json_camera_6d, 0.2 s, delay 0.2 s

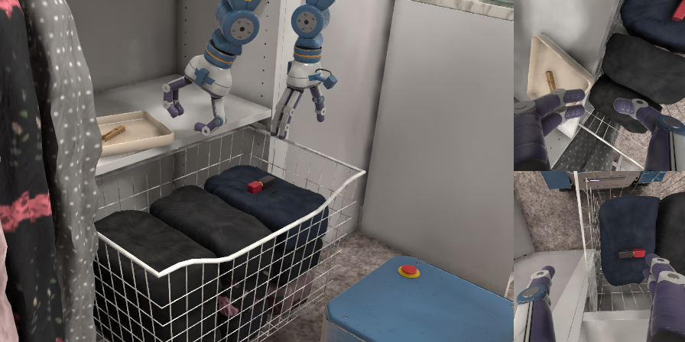R 97 -107 1440, -6 90 44, -68 28 -68, 126, tips 0 -75 146, 12 74 147, -12 74 147. L -141 -96 1280, -45 76 46, 80 57 -17, 37, tips 0 27 130, 12 -26 131, -12 -27 130. Camera 915, 6 -90 -44
{"right": {"position": [0.097, -0.107, 1.440], "rotation": [0.731, 0.342, -0.591, -0.680, 0.283, -0.677], "gripper": 0.126, "thumb": [0.000, -0.075, 0.146], "index": [0.012, 0.074, 0.147], "middle": [-0.012, 0.074, 0.147]}, "left": {"position": [-0.141, -0.096, 1.280], "rotation": [0.393, -0.298, 0.870, 0.803, 0.572, -0.167], "gripper": 0.037, "thumb": [0.000, 0.027, 0.130], "index": [0.012, -0.026, 0.131], "middle": [-0.012, -0.027, 0.130]}}

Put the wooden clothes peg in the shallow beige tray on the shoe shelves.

{"done": true}
